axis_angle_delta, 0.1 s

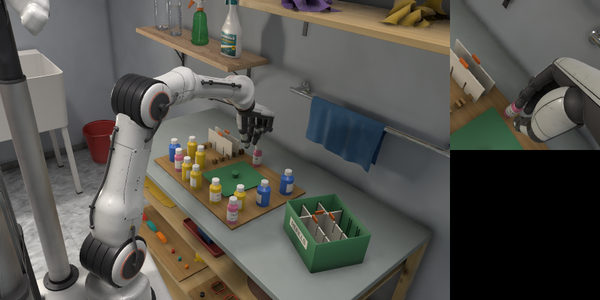R 644 345 141, 6 3 -100, 87 48 7, 13, tips 21 49 177, 33 84 178, 8 84 178, -14 57 94, -30 56 84. Base. Camera -40 -658 787, 44 75 -50, 88 -48 4

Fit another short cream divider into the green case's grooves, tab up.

position: -0.1 5.5 -0.1; rotation: 0.04 -0.10 -0.99 6.0; gripper: 1.4; thumb: -0.1 0.1 0.0; index: 0.0 0.1 0.0; middle: 0.0 0.0 0.0; ring: 0.0 0.0 0.0; little: 0.0 0.0 0.0
base: 0.0 0.0 0.0
